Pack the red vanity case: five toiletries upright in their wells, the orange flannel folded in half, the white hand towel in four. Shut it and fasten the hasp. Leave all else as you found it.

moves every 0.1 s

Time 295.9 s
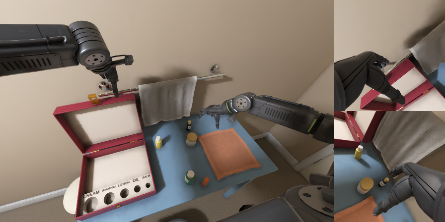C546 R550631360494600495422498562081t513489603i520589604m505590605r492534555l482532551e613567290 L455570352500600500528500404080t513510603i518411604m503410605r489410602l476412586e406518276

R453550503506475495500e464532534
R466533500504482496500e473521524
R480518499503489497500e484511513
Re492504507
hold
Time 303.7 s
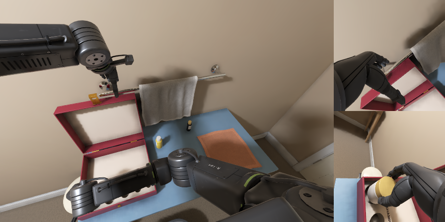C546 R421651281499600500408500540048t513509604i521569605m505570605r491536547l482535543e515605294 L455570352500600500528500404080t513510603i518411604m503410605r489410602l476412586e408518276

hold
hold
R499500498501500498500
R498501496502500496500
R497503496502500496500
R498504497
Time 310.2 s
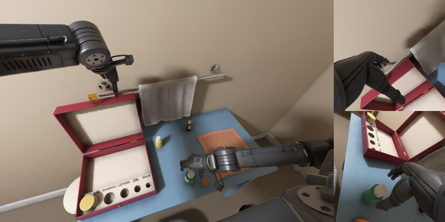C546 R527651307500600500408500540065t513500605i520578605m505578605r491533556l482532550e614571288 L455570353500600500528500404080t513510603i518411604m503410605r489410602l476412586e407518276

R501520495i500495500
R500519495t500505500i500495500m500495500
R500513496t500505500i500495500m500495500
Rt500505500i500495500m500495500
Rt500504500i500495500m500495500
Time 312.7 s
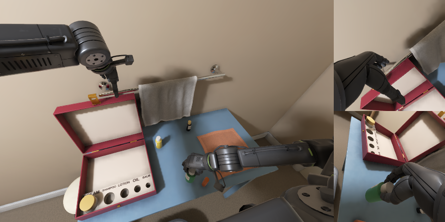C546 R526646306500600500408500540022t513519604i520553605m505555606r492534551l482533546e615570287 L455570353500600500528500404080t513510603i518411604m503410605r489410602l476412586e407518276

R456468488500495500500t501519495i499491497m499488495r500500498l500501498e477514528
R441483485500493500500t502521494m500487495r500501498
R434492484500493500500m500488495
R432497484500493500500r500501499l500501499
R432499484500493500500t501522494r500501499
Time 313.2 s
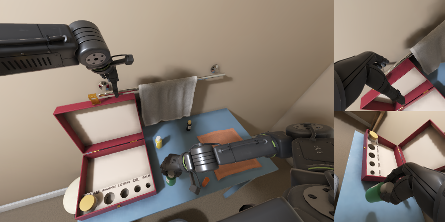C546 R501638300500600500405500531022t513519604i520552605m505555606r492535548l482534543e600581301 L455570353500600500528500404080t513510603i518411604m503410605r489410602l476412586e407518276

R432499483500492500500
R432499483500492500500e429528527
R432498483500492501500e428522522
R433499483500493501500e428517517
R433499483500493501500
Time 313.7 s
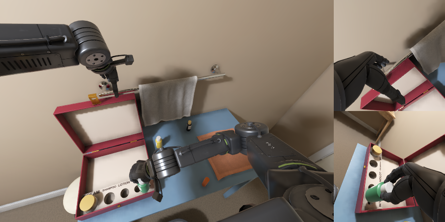C546 R473638294501600500402501520022t513519604i520552605m505555606r492535548l482535543e570593312 L455570352500600500528500404080t513510603i518411604m503410605r489410602l476412586e407518276

R433499483500493501500
R433499483501492501500
R434500484501492501500
R438505485501493501500
R446512487500494501500
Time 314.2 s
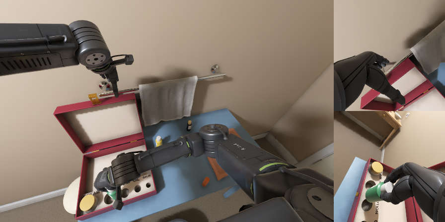C546 R446639287501600500400501510022t513519604i520552605m505555606r492535548l482535543e541597313 L455570352500600500528500404080t513510603i518411604m503410605r489410602l476412586e407518276

R464520491e466504489
R481524495500498501500m499487494r500501499l500501500
R494518498
hold
R501503500
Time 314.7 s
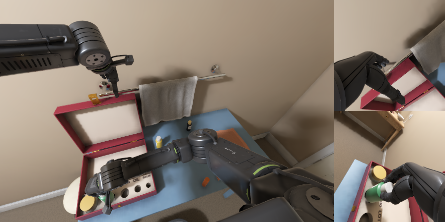C546 R438646285500600500400500507022t513519604i520552605m505555605r492536547l482535543e532599309 L455570352500600500528500404080t513510603i518411604m503410605r489410602l476412586e407518276

hold
hold
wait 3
R502499500
hold
R502499500
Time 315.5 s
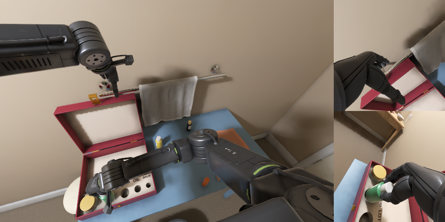C546 R438646286500600500400500507022t513519604i520552605m505555605r492536547l482535543e533599309 L455570352500600500528500404080t513510603i518411604m503410605r489410602l476412586e407518276

hold
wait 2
R501499498502500500500
R500501497504500501500
R499502496505500502500
R499504497504500502500
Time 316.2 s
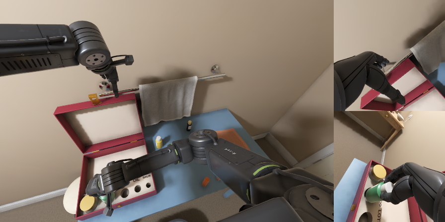C546 R438647285499600503400499507022t513519604i520552605m505555605r492536547l482535543e533599308 L455570352500600500528500404080t513510603i518411604m503410605r489410602l476412586e407518276

R500506498503500501500
R501507499
R501507499
R501506499
R501506499
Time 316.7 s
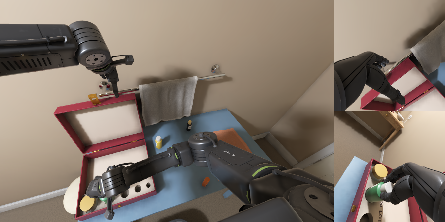C546 R438650285498600506400498507022t513519604i520552605m505555605r492536547l482535543e532601307 L455570352500600500528500404080t513510603i518411604m503410605r489410602l476412586e407518276

R501507499
R501507499
R501507499
R500506499
R500506499
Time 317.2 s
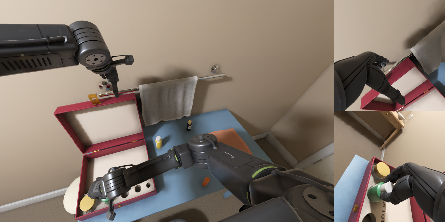C546 R438653285498600506400498507022t513519604i520552605m505555605r492536547l482535543e533602306 L455570352500600500528500404080t513510603i518411604m503410605r489410602l476412586e407518276

R501506499t500521494m500486493
R501507499
R501507499
R501507499
hold
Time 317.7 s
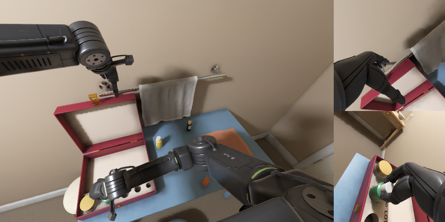C546 R438656285498600506400498507022t513519604i520552605m506555605r492536547l482535543e533604305 L455570352500600500528500404080t513510603i518411604m503410605r489410602l476412586e407518276

hold
hold
Rt500513497i499496499m499492497
Rt500502500i500499500m500498500
R501501500t500499500i500501500m500501500
R502499500t500499500i500501500
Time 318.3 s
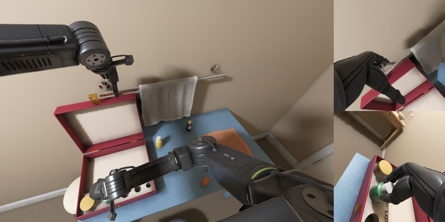C546 R438656285498600506400498507024t512517605i520553605m505556605r492536547l482535543e533604305 L455570352500600500528500404080t513510603i518411604m503410605r489410602l476412586e407518276

R503488501t500498500i500502500m500502500
R505478505t500498500i500503500m500502500
R515474519500501500500t500494500i500510500m500507500r500499502l500499502
R526479534499502500500t500491500i500514500m500512500r500499503e529481522
R537488548499503500500t500494500r500497504l501498504e540480523
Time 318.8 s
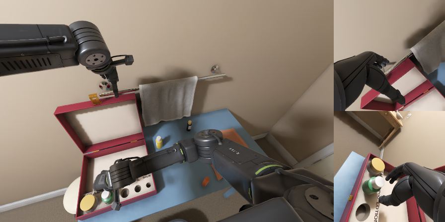C546 R442649290498600506400498508040t512511605i520563605m505564605r492535549l481535544e537600309 L455570352500600500528500404080t513510603i518411604m503410605r489410602l476412586e408518276

R541494554499504500500m500505500r500499505l500500503e545479521
R543498556499504500500t501500500l501499504
R542499556498504499500r500501503l500499503
R542499556498504499500r500500502
R543499556498504499500l500500501
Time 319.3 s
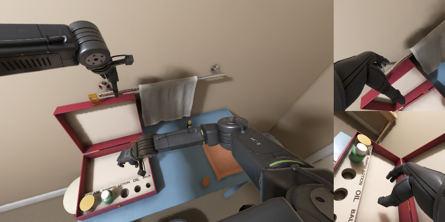C546 R461648316499600503401499514047t513509605i520569605m505569605r492534555l482533549e556591316 L455570352500600500528500404080t513510603i518411604m503410605r489410602l476412586e407518276

R543499557499505500500r500500501
R543499557499505500500
R542499557499505499500
R542499556499504499500e522478504
R541500555499504499500
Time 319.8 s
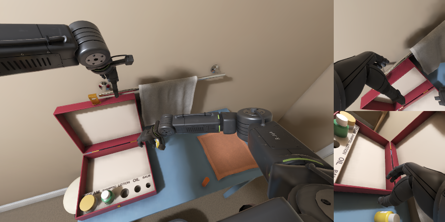C546 R479648340500600501402500520047t513509605i520569605m505569605r492534555l482533550e570583318 L455570352500600500528500404080t513510603i518411604m503410605r489410602l476412586e407518276

R539501551499504500500
R531506541
R522509529500502500500
R513509516
hold
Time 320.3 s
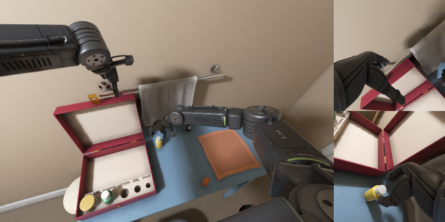C546 R489651354500600500403500524047t513509605i520569605m505569605r492534555l482533550e574580318 L455570352500600500528500404080t513510603i518411604m503410605r489410602l476412586e407518276

hold
hold
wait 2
R499499498
R498499498
hold
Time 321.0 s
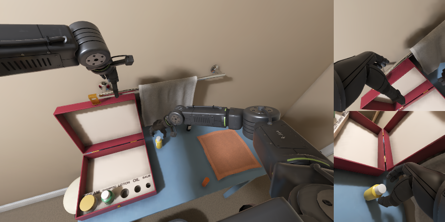C546 R489651354500600500403500524047t513509605i520569605m505569605r492534555l482533550e574580318 L455570352500600500528500404080t513510603i518411604m503410605r489410602l476412586e407518276

R499499498
hold
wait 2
R500506498t500505500i500495500m500495500
R500513496
R500519495t500505500i500495500m500495500
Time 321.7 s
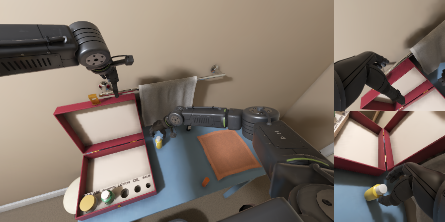C546 R489653354500600500403500524040t513512605i520565605m505565605r492534555l482533550e573581317 L455570352500600500528500404080t513510603i518411604m503410605r489410602l476412586e407518276

R501519495t500504500i500495500m500495500
R501513497t500504500i500495500m500495500
Rt500504500i500495500m500495500
Rt500505500i500495500m500495500
Rt499505500i500495500m500495500
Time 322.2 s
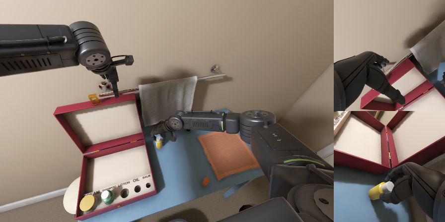C546 R490658353500600500403500524027t513518605i520557605m505558605r492534555l482533550e572584316 L455570352500600500528500404080t513510603i518411604m503410605r489410602l476412586e407518276

Rt499505500i500495500m500494500
Rt500505500i500495500m500494500
Rt500501500i500495500m500499500
Ri499495500m500500499
Rt500507498i499498499m500496498
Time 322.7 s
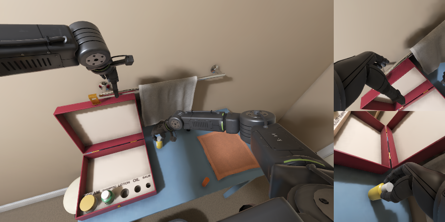C546 R490658353500600500403500524020t512520605i520551606m505554606r492534555l482533550e572584317 L455570352500600500528500404080t513510603i518411604m503410605r489410602l476412586e407518276

Rt501516496i499496498m499492497r500500498l500500499
Rt502519495i499494498m499491497l501500498
R499497499t502517495i499493498r500500497
R499486498m500490496l501500498
R499473498t501516495i498492497r500500498l500500498
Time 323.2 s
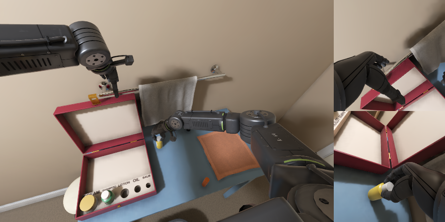C546 R490657353500600500403500524017t513523605i520552606m505554606r492534552l483533548e572584317 L455570352500600500528500404080t513510603i518411604m503410605r489410602l476412586e407518276

R498456495r500500498l500500498e510479506
R494447488t501518495i498491497r500500498l500500498e511474507
R485454472t501520494m500489496r500500498
R476469455t501522492i499490496m500488495r500500498l500500498
R469485443
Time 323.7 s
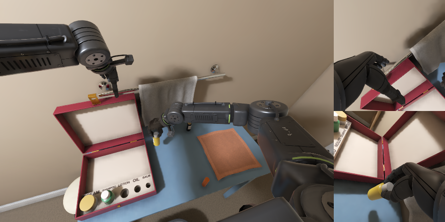C546 R485640346500600501403500524016t513523605i520551605m506553606r492534549l482533545e576575319 L455570352500600500528500404080t513510603i518411604m503410605r489410602l476412586e407518276

R466493438r499501498l500501499
R465498437l500501499
R464499436
R465499437
R465499436
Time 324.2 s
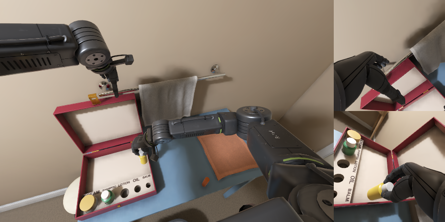C546 R472638323500600500403500524016t512523604i521551605m506553606r491535548l482534543e567583319 L455570352500600500528500404080t513510603i518411604m503410605r489410602l476412586e407518276

R465499436e460523496
R465500437e456523494
R467505441e456523490
R471512447e460525486
R480519463e473522486
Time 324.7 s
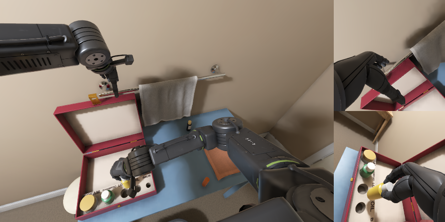C546 R457640295500600500403500524016t512523604i521551605m506553606r491535547l482534543e550593315 L455570352500600500528500404080t513510603i518411604m503410605r489410602l476412586e407518276

R490524479e486518488
R497519491
hold
hold
hold
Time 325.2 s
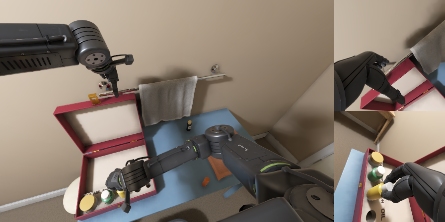C546 R454646290500600500403500524016t512523604i521551605m506553606r491535547l482534543e547598312 L455570352500600500528500404080t513510603i518411604m503410605r489410602l476412586e407518276

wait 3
R501499500
hold
Rt503522493r500501499l500501499
hold
hold
R501500499501500500500
R501502498504500501500
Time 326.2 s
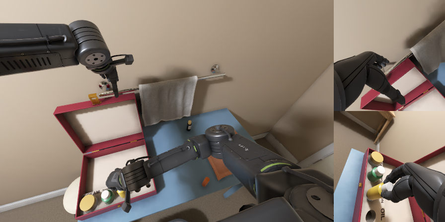C546 R454646290500600500403500524016t513523605i521551605m506553606r491535547l482535542e547598312 L455570352500600500528500404080t513510603i518411604m503410605r489410602l476412586e407518276

R500503498505500502500
R500505498
R500506498
R501507498501500501500
R501507499
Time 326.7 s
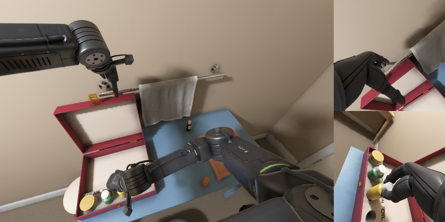C546 R454649290498600505403497523016t513523605i521551605m506553606r491535547l482535542e547600311 L455570352500600500528500404080t513510603i518411604m503410605r489410602l476412586e407518276

R501507499
R500507499
R500507499
R500506499
R501506499
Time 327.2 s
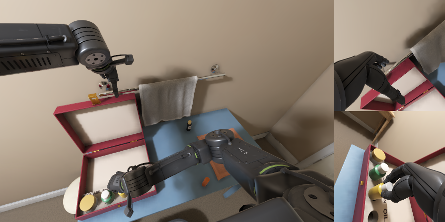C546 R454652290498600505403497524016t513523605i521551605m506553606r491535547l482535542e548601310 L455570352500600500528500404080t513510603i518411604m503410605r489410602l476412586e407518276

R501506499
R501507499
R501507499
R500507499
R500507499
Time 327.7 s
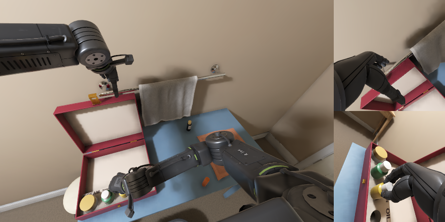C546 R454655290498600505403497523016t513523605i521551605m506553606r491535547l482535542e548602309 L455570352500600500528500404080t513510603i518411604m503410605r489410602l476412586e407518276

R500506499
R501504499
R501502499
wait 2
Rt501511497i499495499m499494498
R501501500t500501500i500499500m500499500
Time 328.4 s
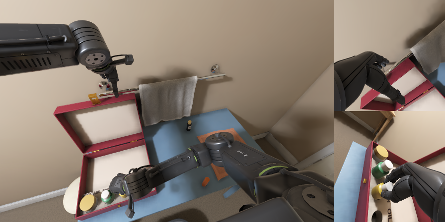C546 R454656290498600505403496523017t513523605i521551605m506554606r491535547l482535542e548603308 L455570352500600500528500404080t513510603i518411604m503410605r489410602l476412586e407518276

Rt500499500i500501500m500501500
R501498500t500498500i500501500m500501500
R502489500t500498500i500502500m500502500
R504478503t500498500i500503500m500502500e502488509
R514474514t500493500i500509500m500508500r500500501l500499503e513481515
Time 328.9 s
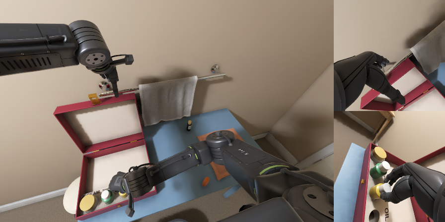C546 R455652291498600505403496523024t513519605i521555605m506557606r491535547l482535542e548602309 L455570352500600500528500404080t513510603i518411604m503410605r489410602l476412586e407518276

R525477528t500491500i499512500m500511500r500499505e527475518
R536486540t500493500i499510500m500508499r500499504l501498505
R542492547499501499500r500498504l500499502
R545497549t500499500r500499504l500500501
R545499550499500499500r500500504l500500501
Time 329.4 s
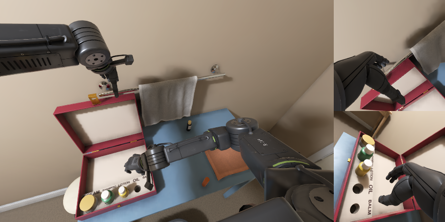C546 R470648308498600504403497524042t513511605i520566605m506566605r492533553l481533547e564591315 L455570352500600500528500404080t513510603i518411604m503410605r489410602l476412586e407518276

R544500550
R544499550499500500500l501500501e537467504
R544499550l500500501
R544499550l500500501
R544499550499500499500l500500501
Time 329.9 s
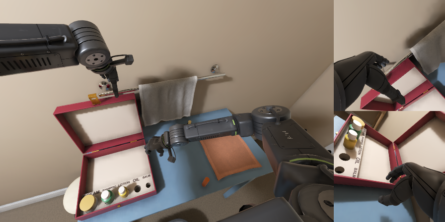C546 R488648329498600503403498524042t513511605i520566605m506567605r492534555l482533549e580579316 L455570352500600500528500404080t513510603i518411604m503410605r489410602l476412586e407518276

R544499550
R544499550l501500501
R544499550
R544499550
R544499550499501499500
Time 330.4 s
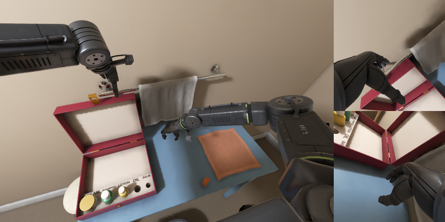C546 R507648351499600502403499524042t513511605i520566605m506567605r492534555l482533550e587568315 L455570352500600500528500404080t513510603i518411604m503410605r489410602l476412586e407518276

R544499549
R544498549
R543498549
R543499548500499500500
R541501547
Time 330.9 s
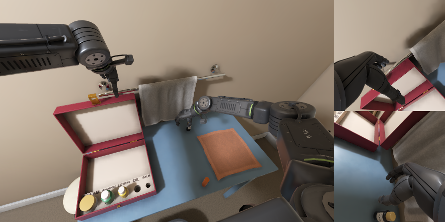C546 R526648372500600501403500524042t513511605i520566605m506567605r492534555l482533550e588572313 L455570352500600500528500404080t513510603i518411604m503410605r489410602l476412586e407518276

R539503543
R530508533500500499500
R520512522
R510511511500500499500
hold
